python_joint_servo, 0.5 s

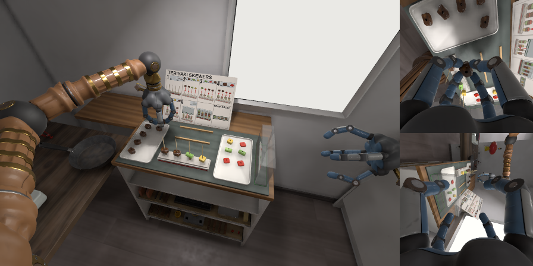R joints 87 50 -67 99 122 -95 -22, 561 -392 260, 12 94 -33, 73 14 67, 112, tips 0 -66 179, 66 0 179, 0 66 178, -66 0 178. L joints 46 83 -85 90 83 -94 -116, 753 274 184, 1 0 -100, 94 34 1, 27, tips 0 23 179, 26 0 179, 0 -23 179, -26 0 179. Torso joints 352. Base. Head 7 45. Camera 118 9 759, 70 9 -71, 12 -99 0
right.servo_j([1.518, 0.881, -1.175, 1.731, 2.130, -1.656, -0.389])
right.gripper.move(0.112)
right.move_thumb(0.000, -0.066, 0.179)
right.move_index(0.066, 0.000, 0.179)
right.move_middle(0.000, 0.066, 0.178)
right.move_ring(-0.066, 0.000, 0.178)
left.servo_j([0.796, 1.451, -1.485, 1.574, 1.441, -1.649, -2.029])
left.gripper.move(0.027)
left.move_thumb(0.000, 0.023, 0.179)
left.move_index(0.026, 0.000, 0.179)
left.move_middle(0.000, -0.023, 0.179)
left.move_ring(-0.026, 0.000, 0.179)
torso.move(0.352)
base.move(0.000, 0.000, 0.000)
head.move(0.121, 0.779)

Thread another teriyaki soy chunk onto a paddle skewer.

right.servo_j([1.518, 0.880, -1.176, 1.732, 2.129, -1.656, -0.390])
right.move_thumb(0.000, -0.065, 0.179)
right.move_index(0.066, 0.000, 0.178)
left.servo_j([0.709, 1.461, -1.473, 1.757, 1.479, -1.686, -1.760])
left.gripper.move(0.012)
left.move_thumb(0.000, 0.015, 0.174)
left.move_index(0.012, 0.000, 0.173)
left.move_middle(0.000, -0.011, 0.173)
left.move_ring(-0.013, -0.001, 0.173)
